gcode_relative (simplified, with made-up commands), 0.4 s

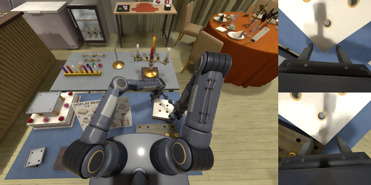R 319 -282 35, -1 -1 -100, 55 -83 0, 66. L 500 -161 35, 2 1 -100, -56 83 0, 66. Base. Head -1 56. Camera 45 -4 827, 56 -1 -83, -3 -100 0

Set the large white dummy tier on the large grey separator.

T1 G91 G1 X-0.5 Y0.4 Z-15.5
T2 G91 G1 X-0.2 Y0.0 Z-14.9
